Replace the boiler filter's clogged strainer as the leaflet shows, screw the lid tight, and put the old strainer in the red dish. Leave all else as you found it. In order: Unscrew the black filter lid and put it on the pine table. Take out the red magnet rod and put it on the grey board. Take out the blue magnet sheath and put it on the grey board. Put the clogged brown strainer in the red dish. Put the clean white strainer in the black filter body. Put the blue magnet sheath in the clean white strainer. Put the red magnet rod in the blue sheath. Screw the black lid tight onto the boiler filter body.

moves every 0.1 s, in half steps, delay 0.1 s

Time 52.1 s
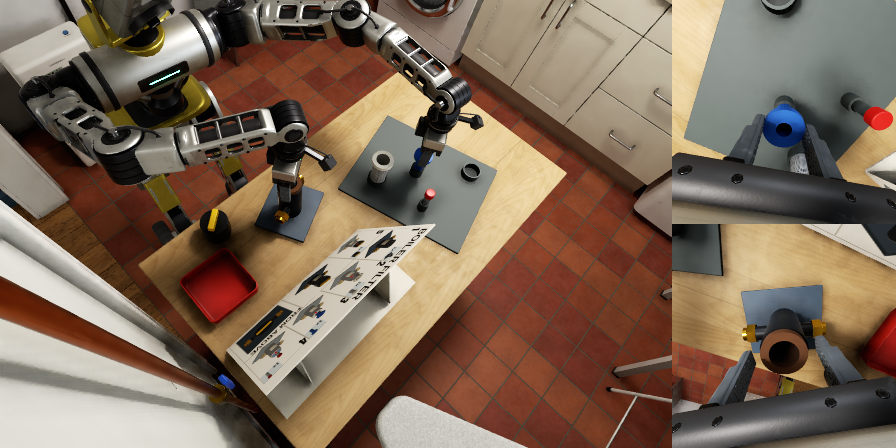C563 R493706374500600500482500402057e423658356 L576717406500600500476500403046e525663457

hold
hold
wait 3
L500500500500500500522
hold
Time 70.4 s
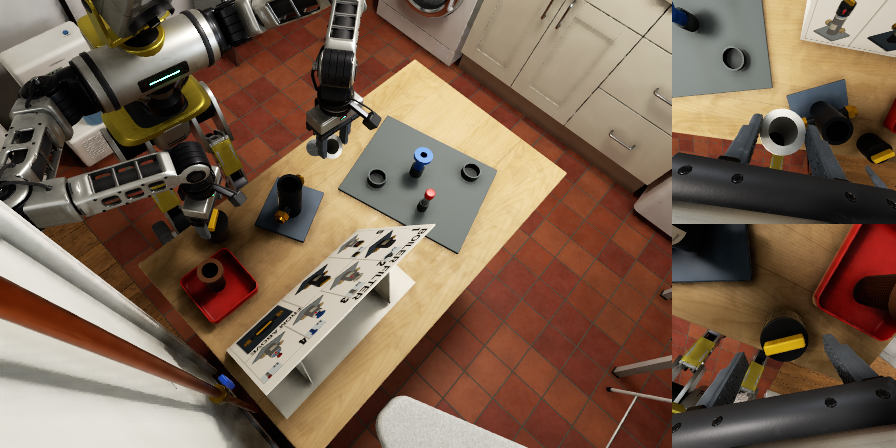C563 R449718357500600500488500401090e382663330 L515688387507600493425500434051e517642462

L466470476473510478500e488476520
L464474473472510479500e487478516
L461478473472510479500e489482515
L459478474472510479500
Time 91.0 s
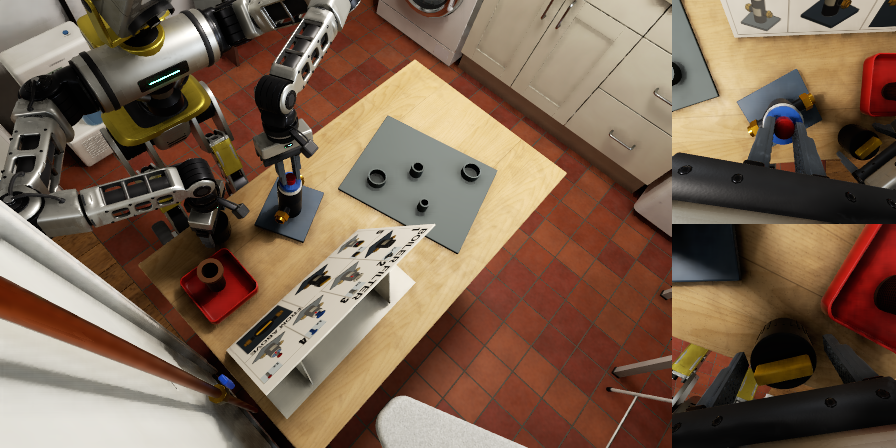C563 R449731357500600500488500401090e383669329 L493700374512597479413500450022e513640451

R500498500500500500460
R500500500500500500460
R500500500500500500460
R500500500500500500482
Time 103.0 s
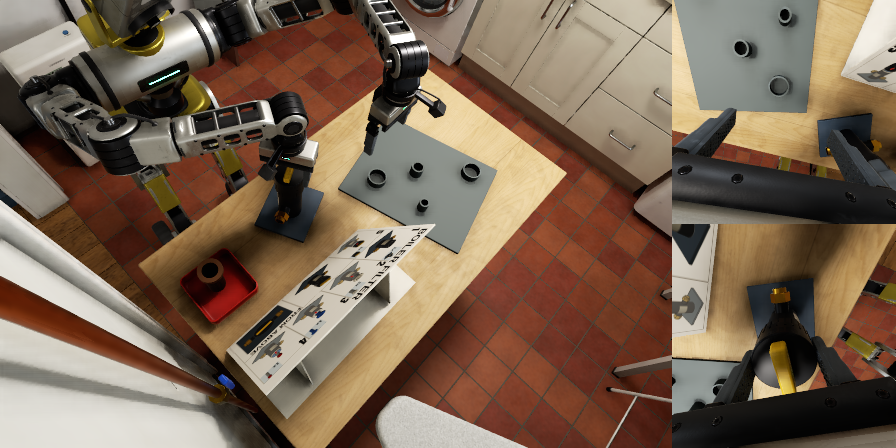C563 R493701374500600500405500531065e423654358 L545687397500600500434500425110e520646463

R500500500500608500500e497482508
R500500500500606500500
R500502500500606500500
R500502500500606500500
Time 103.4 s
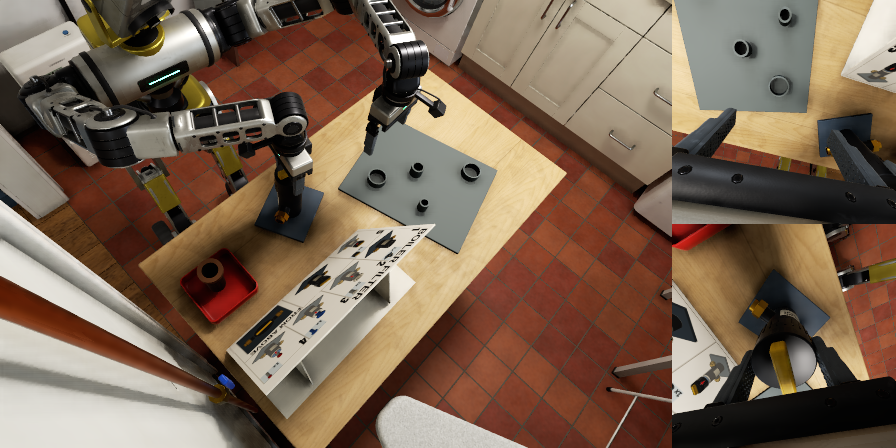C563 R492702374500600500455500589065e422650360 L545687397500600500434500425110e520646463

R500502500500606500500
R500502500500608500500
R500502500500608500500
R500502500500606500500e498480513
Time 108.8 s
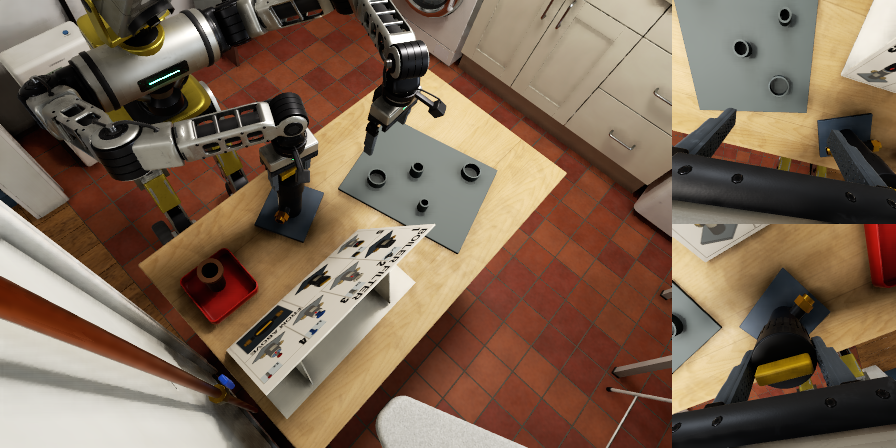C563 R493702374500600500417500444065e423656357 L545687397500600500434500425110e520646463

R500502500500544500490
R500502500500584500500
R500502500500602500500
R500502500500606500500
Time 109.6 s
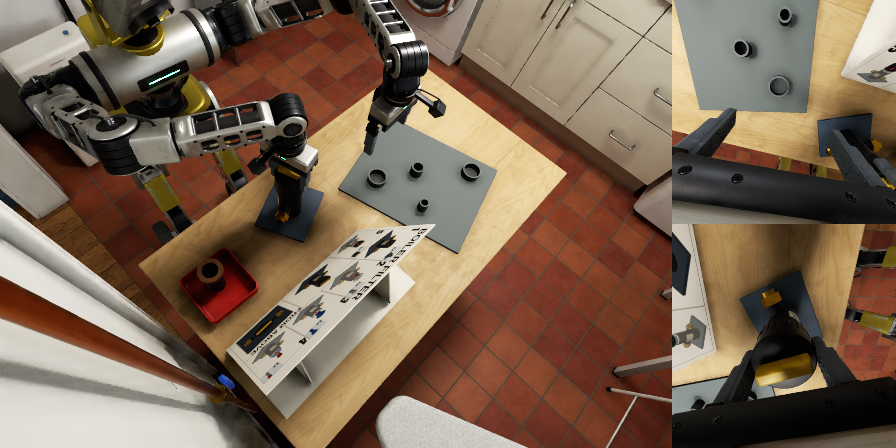C563 R493702374500600500418500557065e423654358 L545687397500600500434500425110e520646463

R500502500500606500500
R500502500500606500500
R500502500500606500500
R500502500500606500500
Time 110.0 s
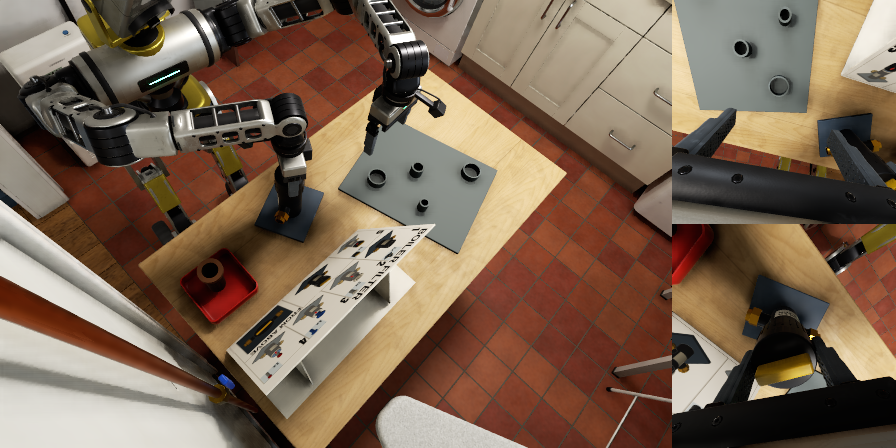C563 R493702374500600500484500599065e422650360 L545687397500600500434500425110e520647463

R500502500500608500500
R500502500500608500500
R500502500500606500500
R500502500500606500500e499480514
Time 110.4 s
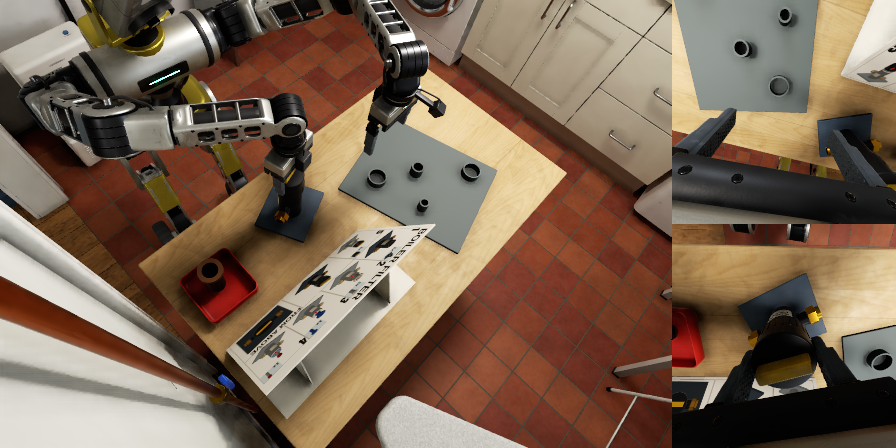C563 R493702374500600500559500581065e421647361 L545687397500600500434500425110e520647463

R500502500500606500500
R500502500500606500500
R500502500500606500500
R500502500500608500500
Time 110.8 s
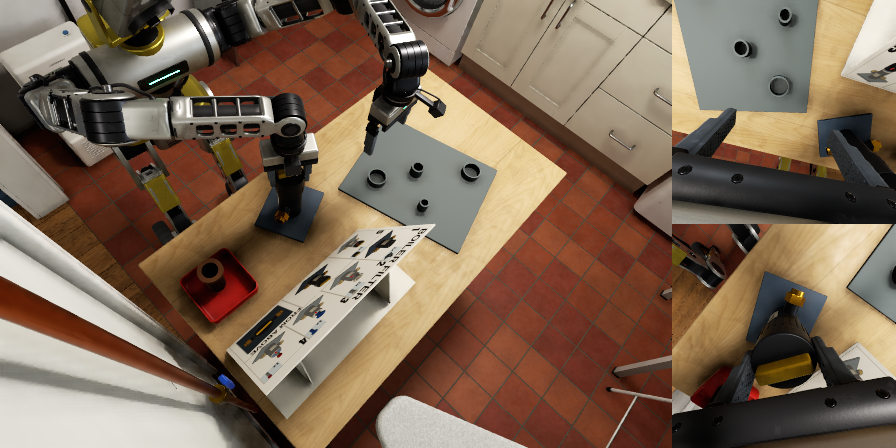C563 R493702374500600500597500525065e421644364 L545687397500600500434500425110e520646463

R500502500500608500500
R500502500500606500500
R500502500500606500500
R500502500500600500514
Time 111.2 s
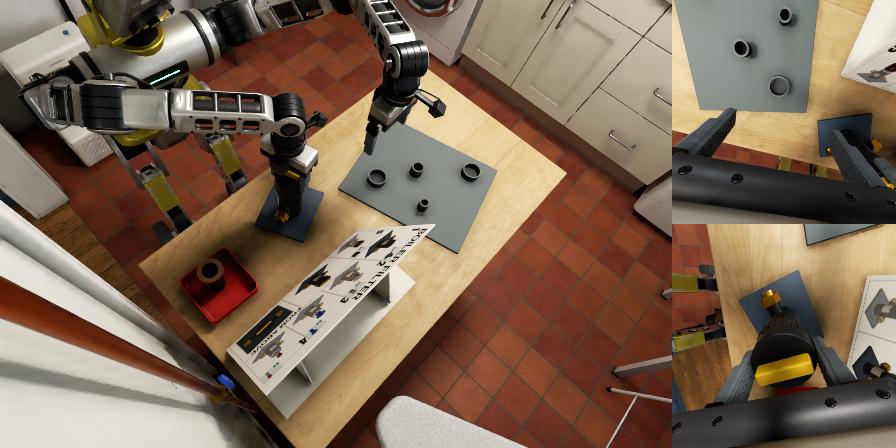C563 R493702374500600500580500440065e421641367 L545687397500600500434500425110e520646463

R500502500500562500512
R500500500500522500500
hold
R500500500500492500500
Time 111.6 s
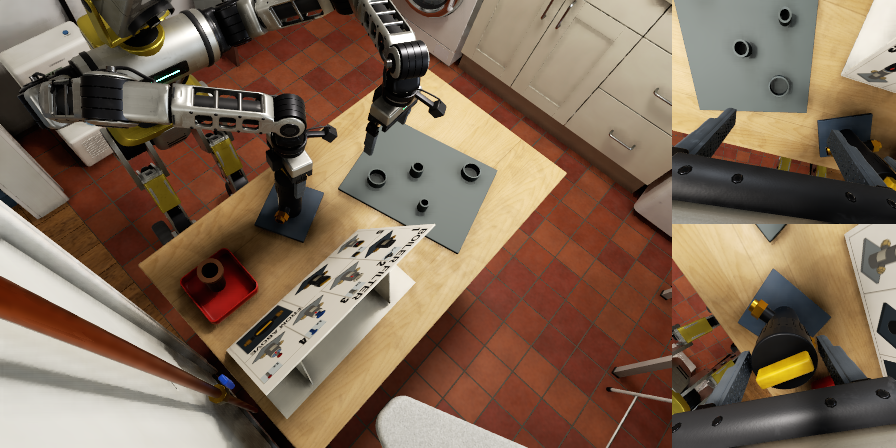C563 R492703374500600500552500415077e421639369 L545687397500600500434500425110e520646463

R500500500500456500500e500502497
R500500500500416500500
R500500500500398500500
R499500498500394500500
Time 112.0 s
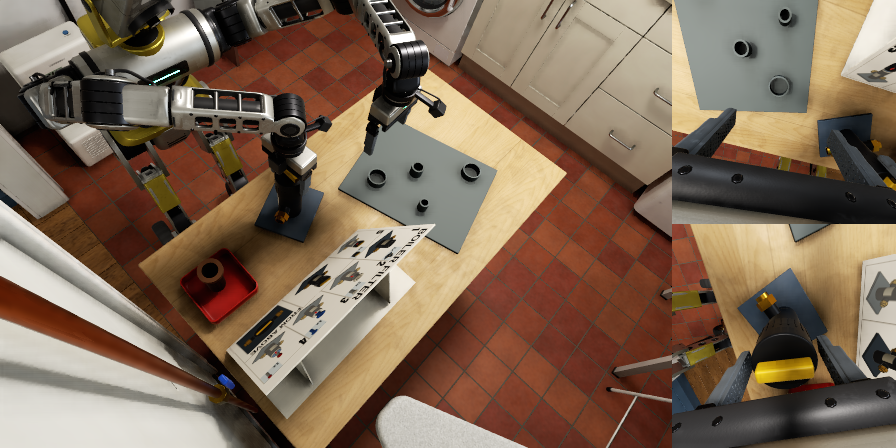C563 R493703374500600500582500443077e421640368 L545687397500600500434500425110e520646463

R502500499500394500500
R500500500500394500500
R500500500500394500500
R500500500500392500500
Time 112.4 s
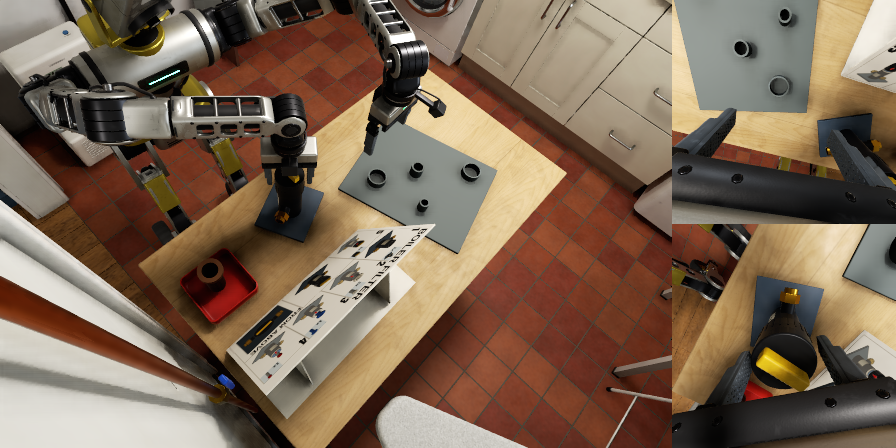C563 R493703374500600500598500518077e421643364 L545687397500600500434500425110e520646463

R500500500500394500500
R500500500500394500500
R500500500500394500500e502510493
R500502500500394500500
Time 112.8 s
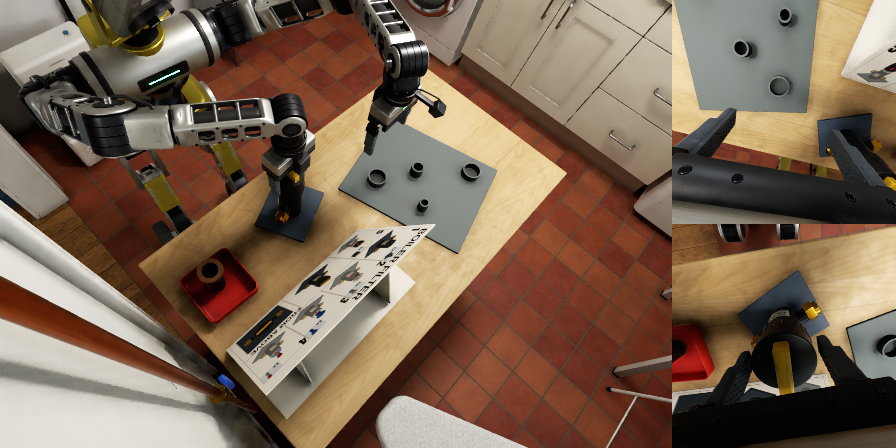C563 R492702374500600500564500577077e422647361 L545687397500600500434500425110e520646463

R500500500500394500500
R500500500500392500500
R502500499500392500500
R500500500500394500500
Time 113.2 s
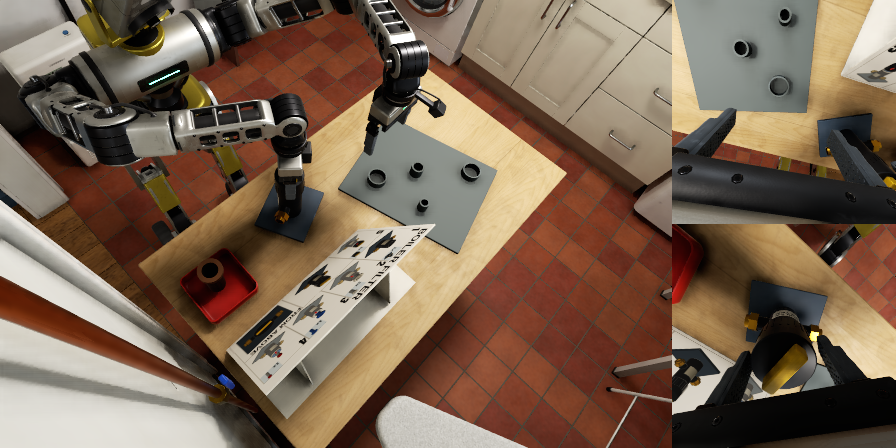C563 R493703374500600500480500598077e422650360 L545687397500600500434500425110e520646463

R500500500500394500500
R500500500500394500500
R500500500500394500500
R500500500500394500500
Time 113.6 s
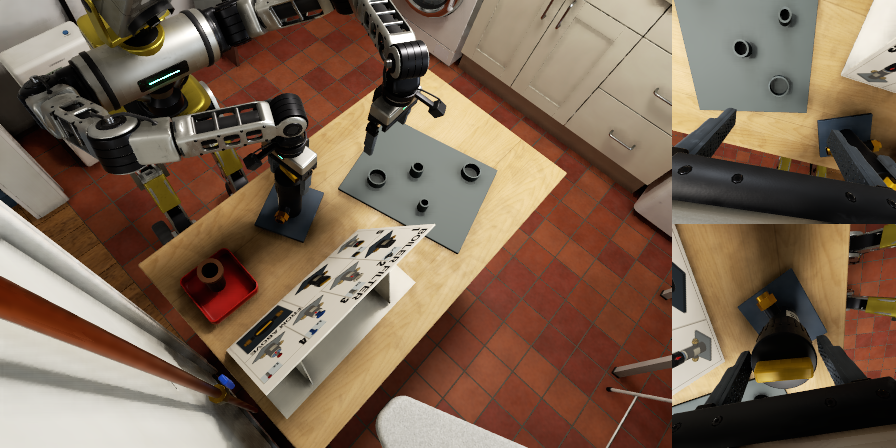C563 R493703374500600500416500555077e422653358 L545687397500600500434500425110e520646463

R500500500500394500500
R500502500500394500500e502506499
R500500500500392500500
R500500500500400500500
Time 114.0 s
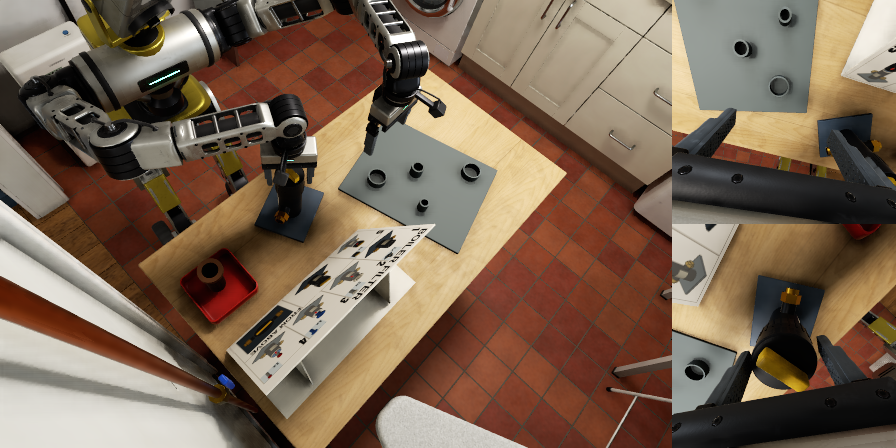C563 R493703374500600500402500479077e423656357 L545687397500600500434500424110e520647463

R500500500500438500500
hold
R500500500500496500500
hold
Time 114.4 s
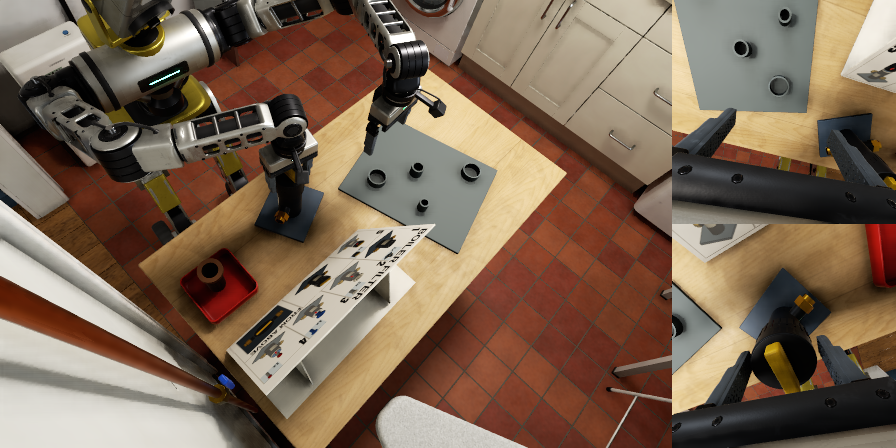C563 R493703374500600500417500445077e423657357 L545687397500600500434500425110e520647463

hold
R500500500500500500460
R500500500500500500460
R500500500500500500460
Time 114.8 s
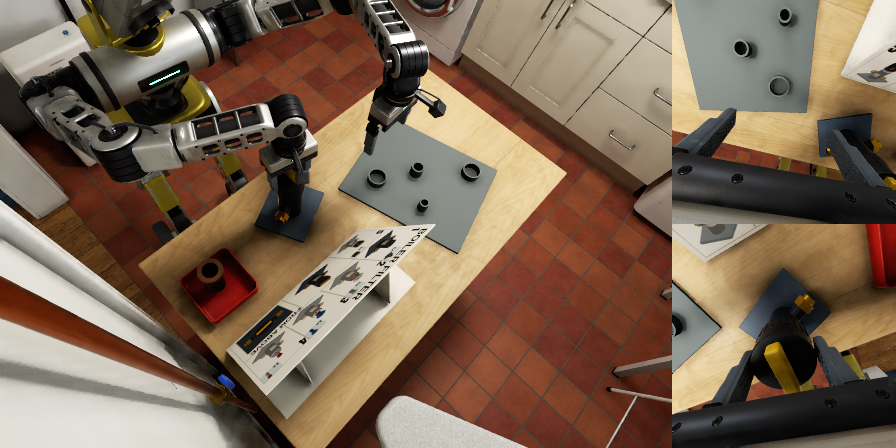C563 R493703374500600500417500444064e423657357 L545687397500600500434500425110e520647463

R500500500500502500490
R500500500498508501490
R500500500500542500490
R500500500500580500500
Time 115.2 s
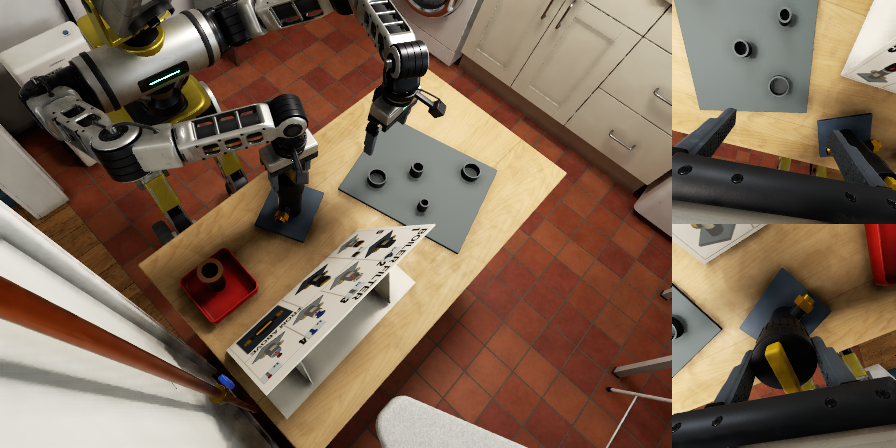C563 R493703374500600500414500449064e423657357 L545687397500600500434500425110e520647463

R500500500500600500500
R500500500500604500500
R500500500500602500500
R500500500500602500500
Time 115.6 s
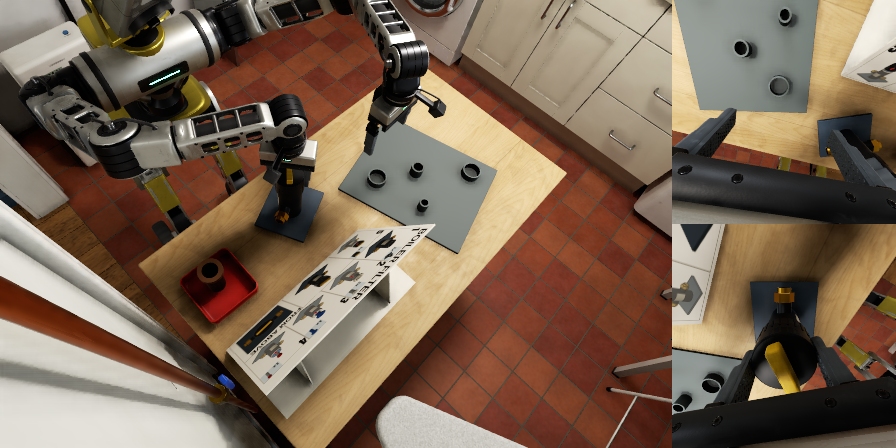C563 R493703374500600500402500519064e423655357 L545687397500600500434500425110e520647463

R500500500500604500500e498482507
R500500500500604500500
R500502500500602500500
R500502500500602500500
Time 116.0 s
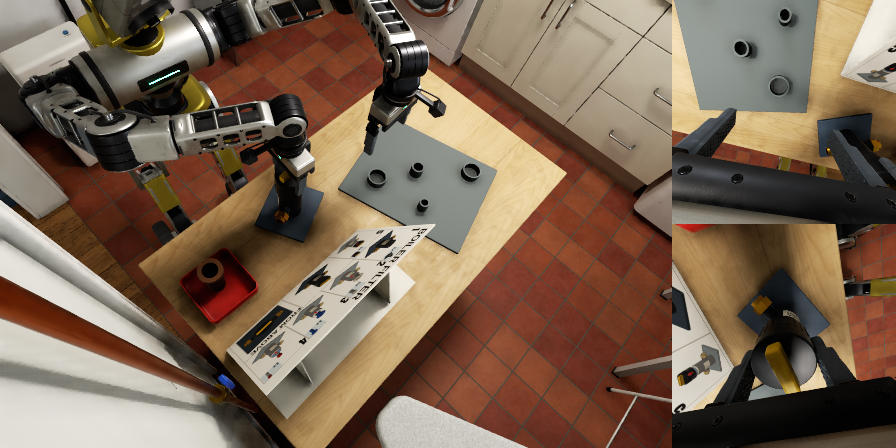C563 R493703374500600500443500582064e422652358 L545687397500600500434500425110e520646463

R500502500500604500500
R500502500500604500500
R500502500500604500500
R500502500500602500500e496482511
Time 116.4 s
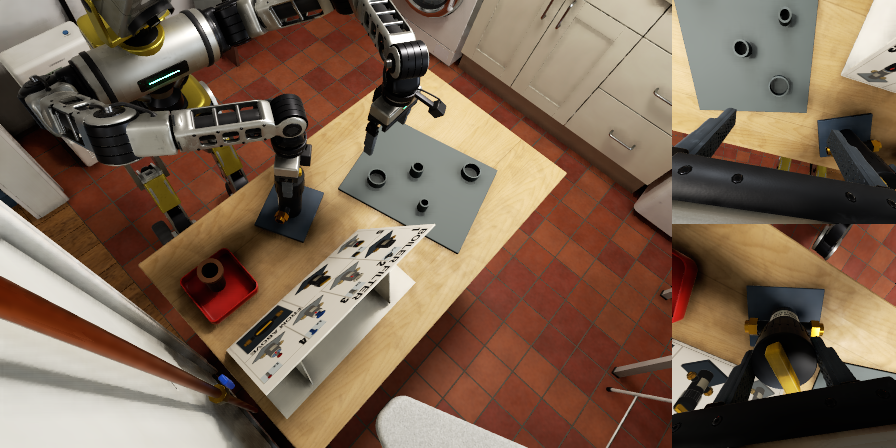C563 R492703374500600500515500599064e422650360 L545687397500600500434500425110e520646463

R500502500500602500500
R500502500500604500500
R500502500500604500500
R500502500500604500500
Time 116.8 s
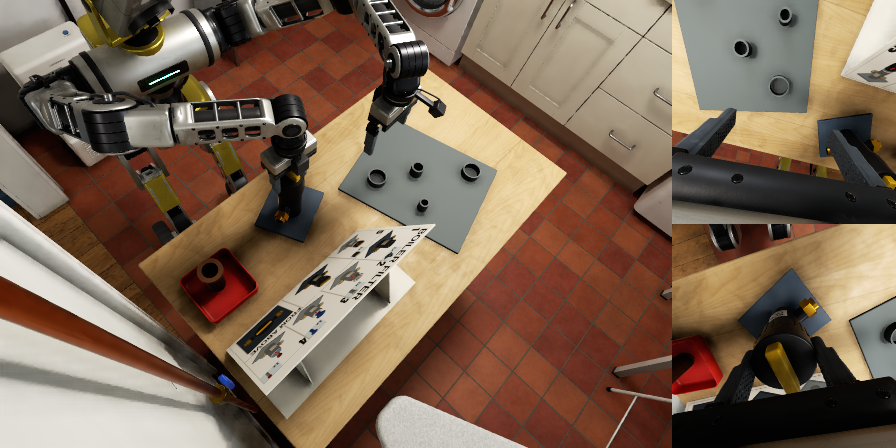C563 R492703374500600500580500561064e422646362 L545687397500600500434500425110e520646463

R500502500500602500500
R500502500500600500500
R500502500500590500500
R500502500500578500500
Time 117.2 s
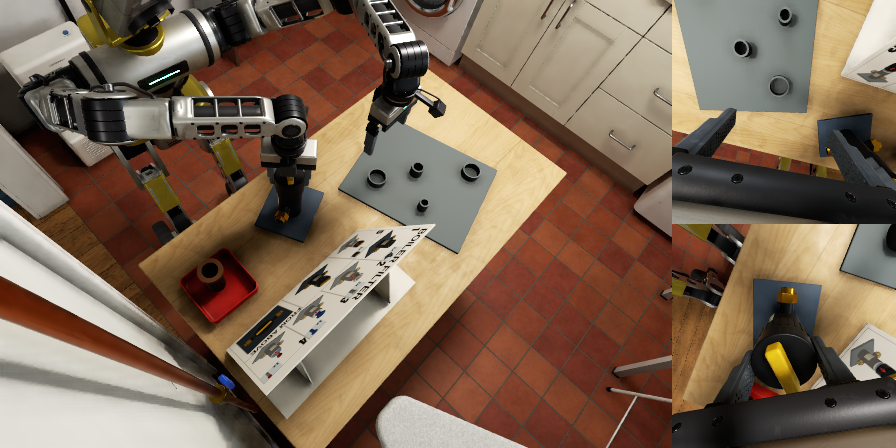C563 R493703374500600500600500491064e421644364 L545687397500600500434500425110e520646463

R500502500500562500500e499486514
R500502500500546500500
R500502500500532500500
R500502500500520500500
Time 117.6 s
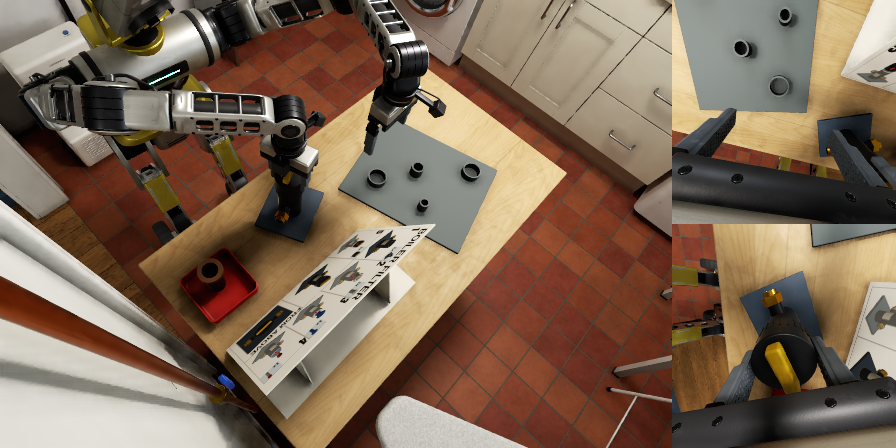C563 R493703374500600500588500452064e421641367 L545687397500600500434500425110e520646463

R500502500500516500500
R500502500500520500500
R500502500500518500500
hold
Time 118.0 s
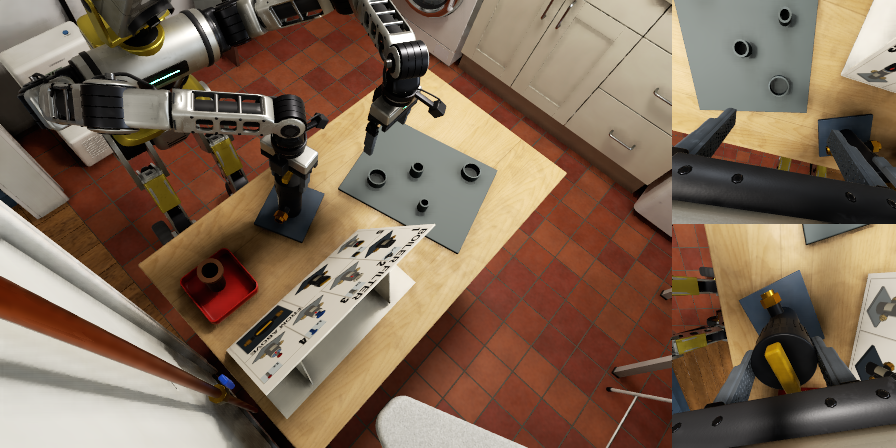C563 R493703374500600500584500446065e421641367 L545687397500600500434500425110e520646463

hold
R500502497500508500531
hold
hold
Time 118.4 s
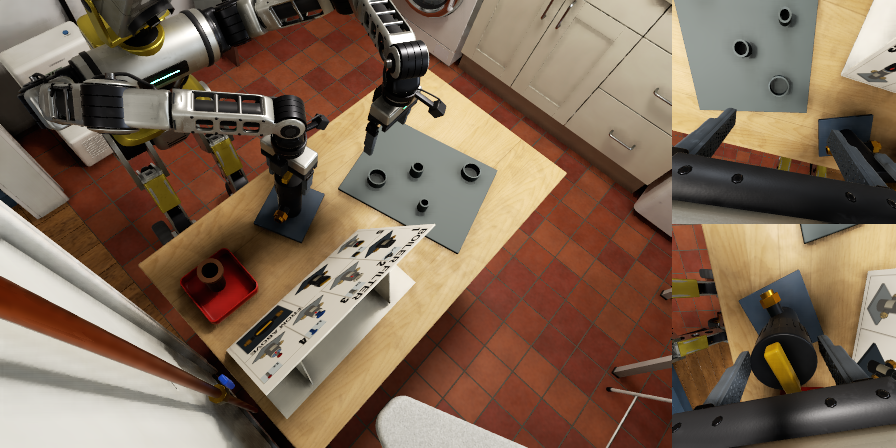C563 R492703374500600500583500444094e421641367 L545687397500600500434500425110e520646463

hold
R500496500
R500488500
R501474502
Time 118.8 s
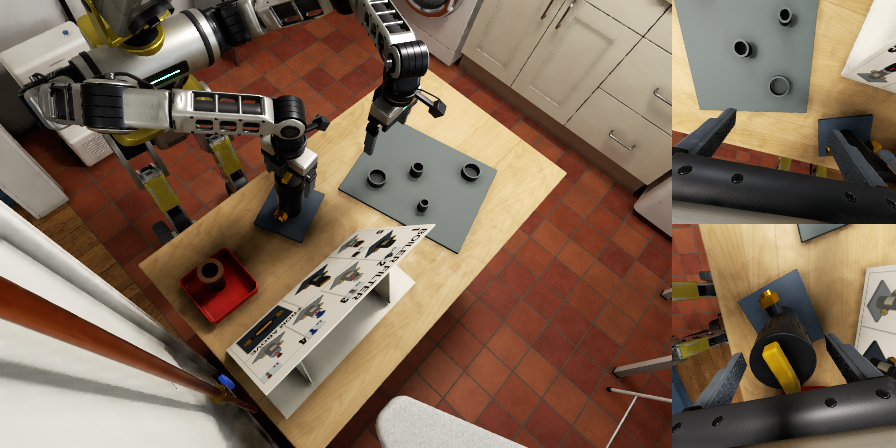C563 R492703374500600500582500442096e421641368 L545687397500600500434500425110e520646463

R501448502
R497428503
R487422503
R474430506500500500505
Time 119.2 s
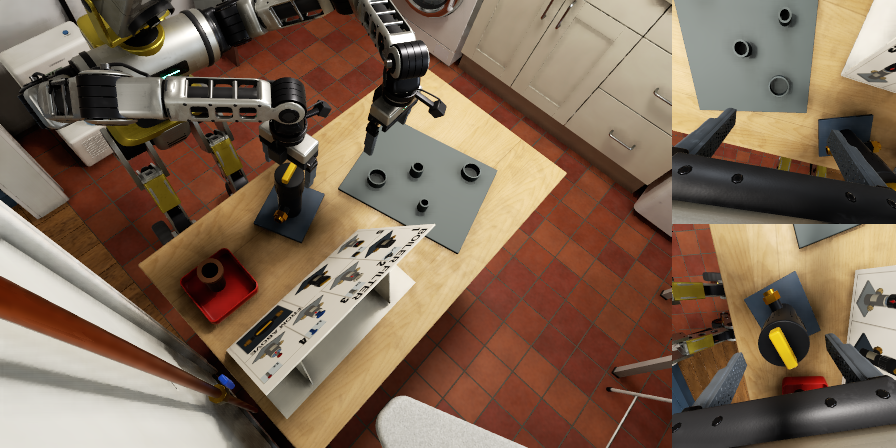C563 R492691374500600500582500442096e420638370 L545687397500600500434500425110e520646463

R449446512
R425460517500500500504
R409466520
R405468521500500500504
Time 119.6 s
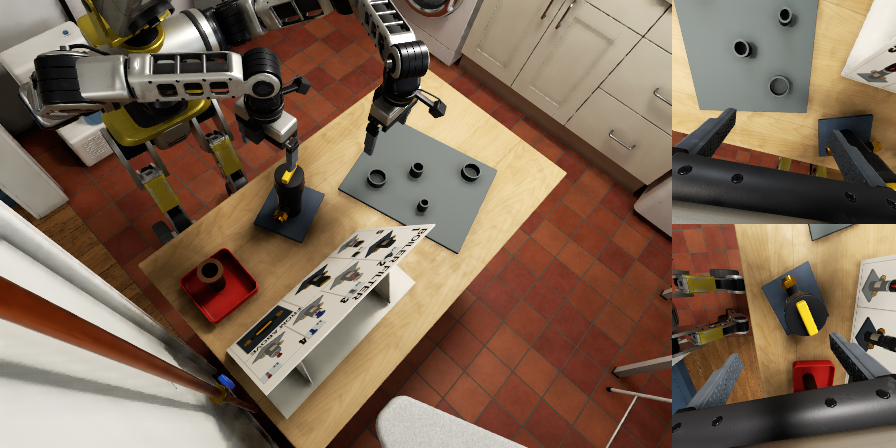C563 R480680377500600500581499442105e410629368 L545687397500600500434500425110e520646463

R409472520
R419476519
R442484512
R465490509
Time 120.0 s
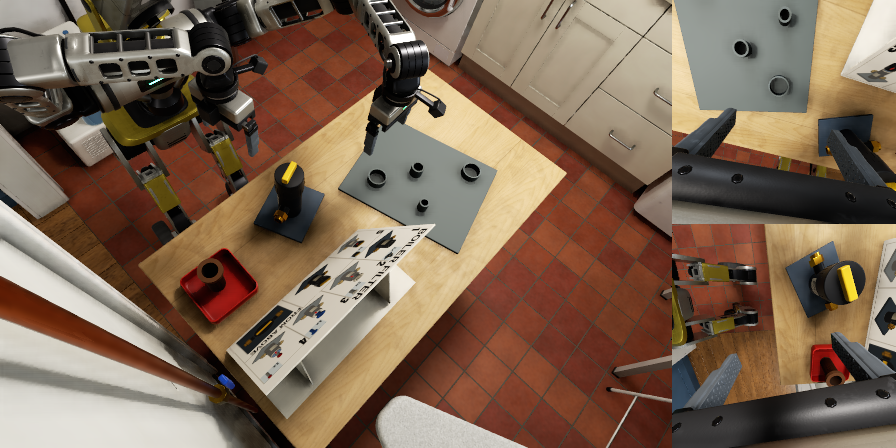C563 R461674381501600500581499442109e392620365 L545687397500600500434500425110e520646463

R485496505
hold
hold
hold
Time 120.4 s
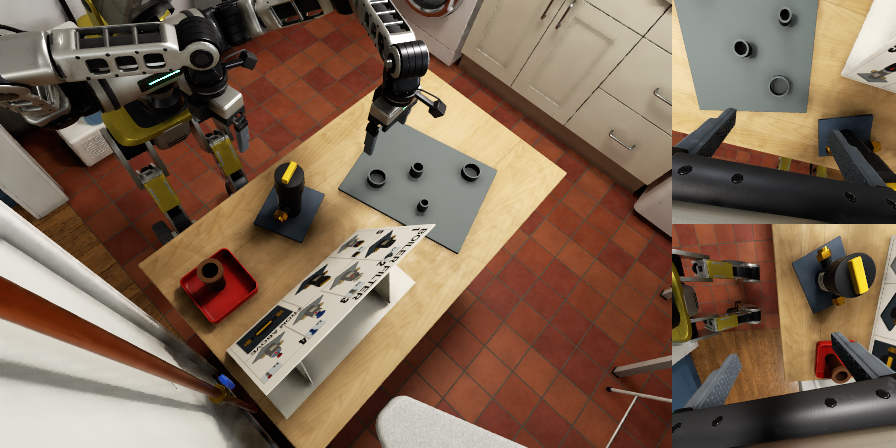C563 R458673382501600500582499442109e388619364 L545687397500600500434500425110e520646463

hold
hold
hold
hold
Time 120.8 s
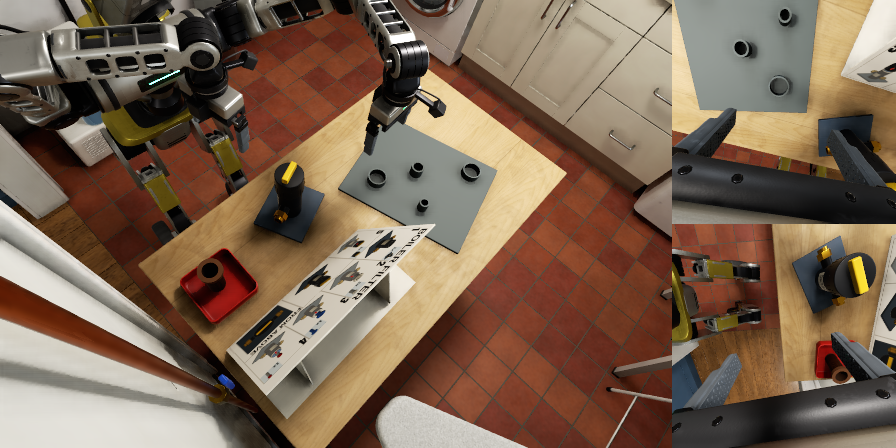C563 R458673382500600500582500442109e388619364 L545687397500600500434500425110e520646463

hold
hold
hold
hold
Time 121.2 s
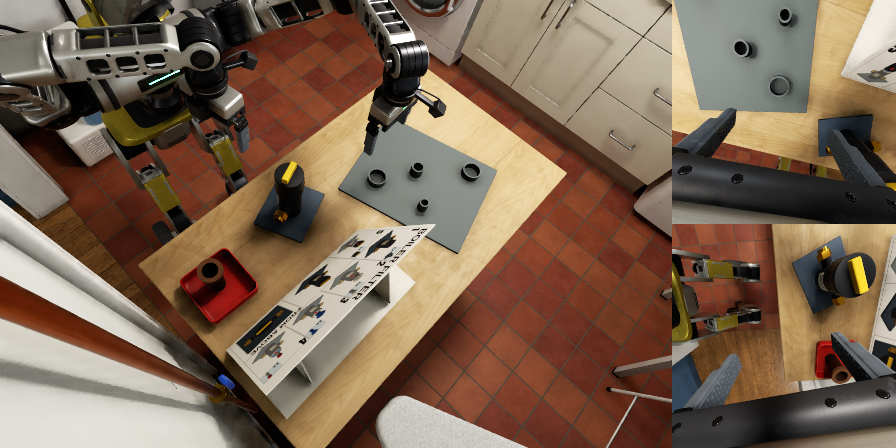C563 R458673382500600500582500442109e388619364 L545687397500600500434500425110e520646463

done
